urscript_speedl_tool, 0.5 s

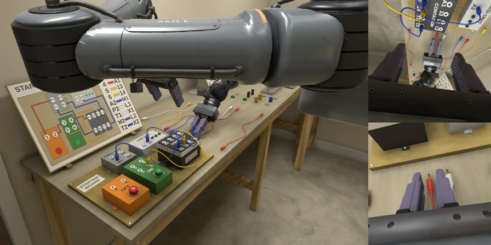R 45 493 950, -50 56 -66, -80 1 61, 22. L -48 273 740, 29 87 40, -80 0 59, 75. Base. Camera 1353, 0 43 90, 100 0 0

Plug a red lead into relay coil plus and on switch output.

speedl(in_tool([-0.032, -0.008, 0.022, 0.01, 0.12, -0.02]), a=5) # right
rq_move(194) # right
speedl(in_tool([0.000, 0.000, 0.000, 0.00, 0.00, 0.00]), a=5) # left
rq_move(51) # left
set_base([0.000, 0.000, 0.000])
